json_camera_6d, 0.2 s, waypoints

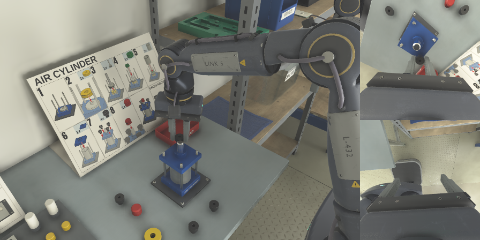R 415 -118 851, 1 78 62, 67 -47 58, 110. L -1 42 770, 1 78 63, -98 -11 15, 23. Base. Camera 650, -1 -78 -62
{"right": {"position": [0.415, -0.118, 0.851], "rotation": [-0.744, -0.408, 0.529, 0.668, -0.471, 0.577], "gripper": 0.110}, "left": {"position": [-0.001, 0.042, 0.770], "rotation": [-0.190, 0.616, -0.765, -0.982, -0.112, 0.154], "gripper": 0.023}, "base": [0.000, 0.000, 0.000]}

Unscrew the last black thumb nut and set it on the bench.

{"right": {"position": [0.415, -0.117, 0.850], "rotation": [-0.744, -0.409, 0.528, 0.668, -0.471, 0.577], "gripper": 0.110}, "left": {"position": [-0.001, 0.041, 0.769], "rotation": [-0.188, 0.617, -0.764, -0.982, -0.111, 0.152], "gripper": 0.038}, "base": [0.000, 0.000, 0.000]}
